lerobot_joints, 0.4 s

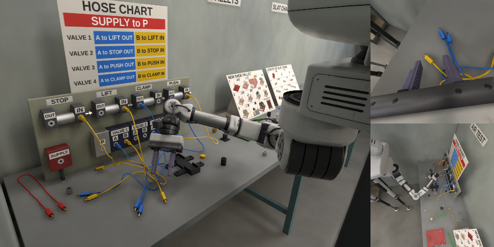R joints 58 70 -81 107 -65 95 -75, 630 80 81, -42 54 -73, 79 61 0, 42. Torso joints 611. Base. Camera 100 468 504, 69 -63 -36, -67 -74 2
{"j1.pos": 57.5, "j2.pos": 69.7, "j3.pos": -81.4, "j4.pos": 106.5, "j5.pos": -64.7, "j6.pos": 94.8, "j7.pos": -75.1, "grip.pos": 38, "t1.pos": 610.7, "forward.pos": 0.0, "left.pos": 0.0, "turn_left.pos": 0.0}

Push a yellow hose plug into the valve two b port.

{"j1.pos": 56.2, "j2.pos": 69.1, "j3.pos": -83.3, "j4.pos": 104.1, "j5.pos": -65.9, "j6.pos": 97.8, "j7.pos": -81.9, "grip.pos": 38, "t1.pos": 610.8, "forward.pos": 0.1, "left.pos": 0.0, "turn_left.pos": 0.0}
